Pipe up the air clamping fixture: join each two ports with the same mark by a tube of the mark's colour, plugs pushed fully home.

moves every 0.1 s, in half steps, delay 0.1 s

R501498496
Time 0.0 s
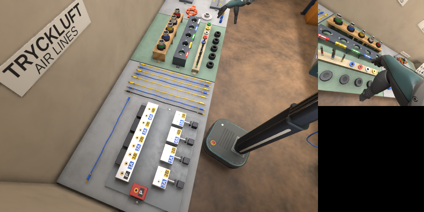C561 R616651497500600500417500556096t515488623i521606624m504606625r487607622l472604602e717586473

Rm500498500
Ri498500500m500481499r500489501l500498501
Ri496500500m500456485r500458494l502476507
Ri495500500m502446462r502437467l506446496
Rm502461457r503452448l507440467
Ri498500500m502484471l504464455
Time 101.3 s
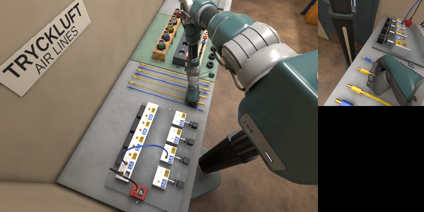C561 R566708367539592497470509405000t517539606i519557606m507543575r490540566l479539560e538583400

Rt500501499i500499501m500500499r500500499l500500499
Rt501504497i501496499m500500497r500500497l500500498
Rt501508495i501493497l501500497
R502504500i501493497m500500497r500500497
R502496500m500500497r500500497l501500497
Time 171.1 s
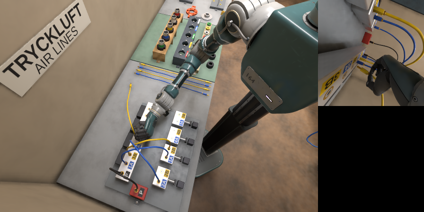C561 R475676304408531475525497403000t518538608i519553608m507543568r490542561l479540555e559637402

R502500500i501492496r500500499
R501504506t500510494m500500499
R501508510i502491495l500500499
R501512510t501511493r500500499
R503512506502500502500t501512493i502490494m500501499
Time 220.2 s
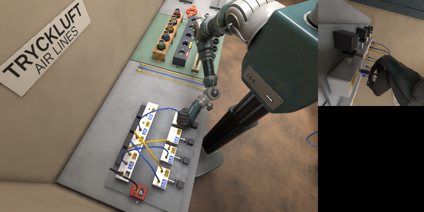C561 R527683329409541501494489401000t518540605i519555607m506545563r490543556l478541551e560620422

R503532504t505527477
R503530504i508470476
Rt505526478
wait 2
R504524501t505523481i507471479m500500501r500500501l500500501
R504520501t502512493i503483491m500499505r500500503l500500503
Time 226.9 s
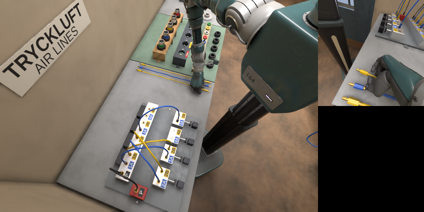C561 R575708392540591493462509408006t517531606i518562606m506543574r490540566l479539559e543586437

Rt500502500i499500503
Rt500505500i500497502
Ri500497502
Rt500504500i500497502
R502504502i500497502
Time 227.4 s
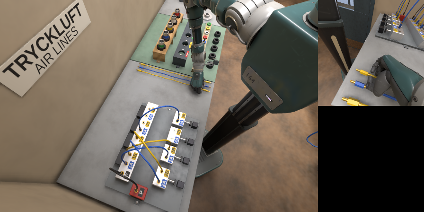C561 R575708392540592493462509408001t518534607i519558606m506543574r490540566l479539559e543586437

Ri500497501
Rt500502500i500496501
Rt500503500i500496501
hold
Rt500502499i501496500
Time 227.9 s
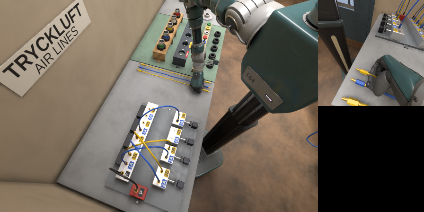C561 R575708392540592493462509408000t518536607i519554607m506543574r490540566l479539559e543586437

Rt500502498i500499499
Rt500506496i501495497m500500498r500500498l500501498
Rt500510495i501492496m500500497r500500497l500500497
Rt501511495i502491496m500500497r500500497l501500497
Rm500500497r500500497l501501498
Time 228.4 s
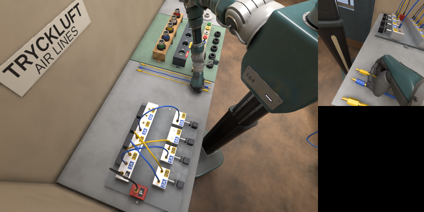C561 R575708392540591493462509408000t518537607i519553607m506543573r490540565l479539558e543586437

R502494500t500510494m500500497r500500497l501501498
R504482497i497493496m500500497r500500497l500500498
R504466497t498509495i495495497m500500497r500500497l500500498
R502456498t498507497i496496498m500500497r500500497l500500498
R499460496t499505497i499496498m500500497l500501498
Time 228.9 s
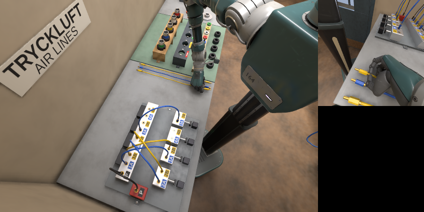C561 R575706392540591493462510408000t520537607i523552608m507543568r490540561l479540554e542583437

R499472496t500506497m500501498r500501498
R502486498l500501499
Rm500501499r499501499
Rr499502499
hold
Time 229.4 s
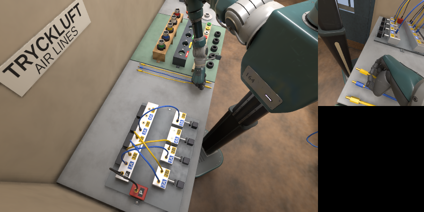C561 R575699392540592493462510408000t518537607i519553608m507544564r490541557l479541552e539578437

R499498496t500507496i501494497
R495496495501496504500t501510494i502491495m500500501r500500501l500500501
R487494492501492510500t501511494m500500502
R476490487499486518500t501512493i502491494
R463486481497480525500i502490494
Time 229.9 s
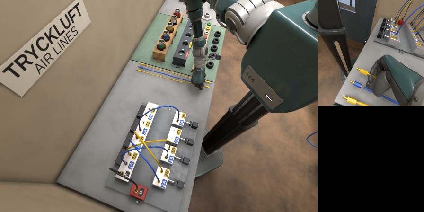C561 R573698391536593495465508407000t518537607i519553608m507545565r490542558l478541552e539577437

R452482474493474533500t501513492
R441480470489468540500i502489493
R439478470484466543500t501514492i502488493
R437480470478464544500t501515491i502488492
R439480470473466540500i502487492
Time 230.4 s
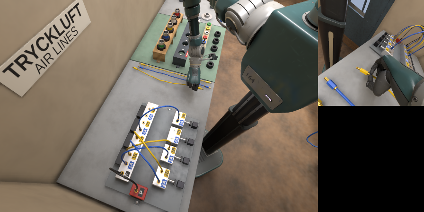C561 R558693385506599491490492401000t518537607i519553608m507545565r490542558l478541553e536573436

R437482470471466538500t502516490i503487491r500500501l501499501
R433480469469468539500i503486491
R429480468465470539500t502517489i503486490
R422478462463474538500m500500499r500501498l500501499
R418478459463478538500m500500498l500501498
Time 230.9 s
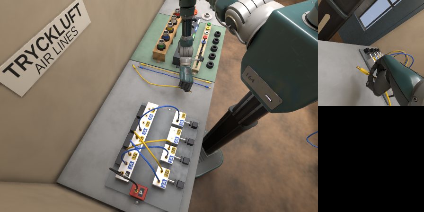C561 R540688376478590462526468409000t518538607i519552608m507545565r490542559l479540553e535573436

R412476452463486541500r500501498
R409476444466494545500
R409476438470502549500m500500499r500500499
R412476436477510552500
R418476435485516553500
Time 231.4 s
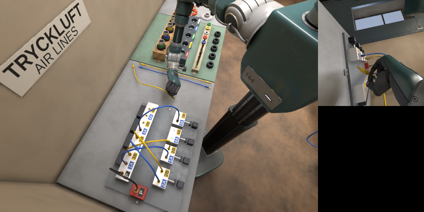C561 R515680362452561437548458423000t518538607i519552608m507545563r490543556l478541551e537582435

R424478432493522551500t502518488i504484489
R427482423503526548500
R430488417512530541500t502521486i504482487
R433492414523532531500t503522485i505482486
R441496413527532520500t503522484i505481485e539572478
